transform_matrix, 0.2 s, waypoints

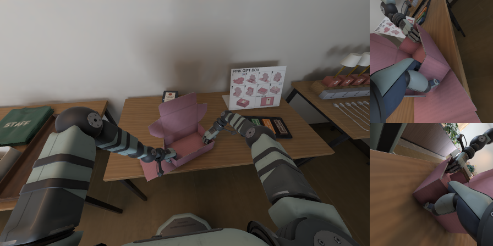R 545 -206 820, -1 5 -100, -39 92 5, 4, tips 13 32 104, 18 48 104, 4 49 103, -10 49 101. L 450 28 824, 1 -1 -100, -54 84 -1, 0, tips 13 -33 103, 17 -43 104, 3 -41 104, -11 -39 101. Base. Camera 128 -9 1517, 65 -7 -76, -11 -99 0
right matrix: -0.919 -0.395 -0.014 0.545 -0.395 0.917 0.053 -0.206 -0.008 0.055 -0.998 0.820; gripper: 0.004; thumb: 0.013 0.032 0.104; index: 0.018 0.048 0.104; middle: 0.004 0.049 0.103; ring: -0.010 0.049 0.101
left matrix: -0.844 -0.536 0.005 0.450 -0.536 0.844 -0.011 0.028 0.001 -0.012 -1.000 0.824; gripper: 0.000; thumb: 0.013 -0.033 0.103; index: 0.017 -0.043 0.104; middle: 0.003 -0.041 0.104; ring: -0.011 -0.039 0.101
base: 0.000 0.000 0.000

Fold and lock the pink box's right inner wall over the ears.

right matrix: -0.919 -0.393 -0.026 0.544 -0.393 0.917 0.071 -0.205 -0.004 0.076 -0.997 0.818; thumb: 0.014 0.032 0.103; index: 0.019 0.049 0.104; middle: 0.004 0.050 0.103; ring: -0.010 0.050 0.101
left matrix: -0.842 -0.540 0.006 0.451 -0.540 0.842 -0.005 0.029 -0.002 -0.008 -1.000 0.819; thumb: 0.015 -0.063 0.087; index: 0.016 -0.029 0.097; middle: 0.005 -0.029 0.097; ring: -0.009 -0.034 0.098
